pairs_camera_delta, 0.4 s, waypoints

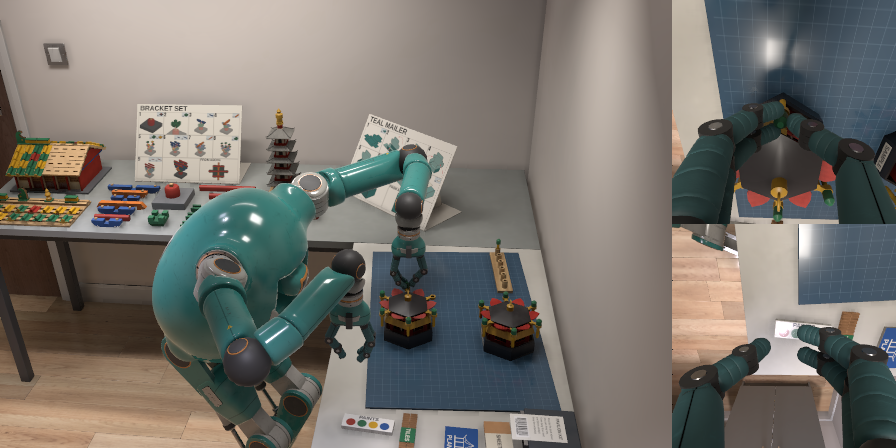R 35 293 1670, 4 87 49, 100 0 -7, 24, tips 0 -21 145, 12 20 146, -12 20 147. L 197 158 2004, 4 87 49, 100 0 -8, 3, tips 0 11 145, 12 -8 146, -12 -10 146. Base. Camera 2008, -3 -87 -50

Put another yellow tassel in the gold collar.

R: position x=+0 y=+0 z=+0 grip=-1 thumb thumb_x=+0 thumb_y=+0 thumb_z=+0 index index_x=+0 index_y=-1 index_z=+0 middle middle_x=+0 middle_y=+0 middle_z=+0 | L: position x=+0 y=-1 z=+0 rotation rx=+0.4 ry=+0.3 rz=-0.3 grip=+15 thumb thumb_x=+0 thumb_y=+7 thumb_z=+0 index index_x=+0 index_y=-9 index_z=+0 middle middle_x=+0 middle_y=-6 middle_z=+0 | base forward=+0 left=+0 turn_left=+0.0
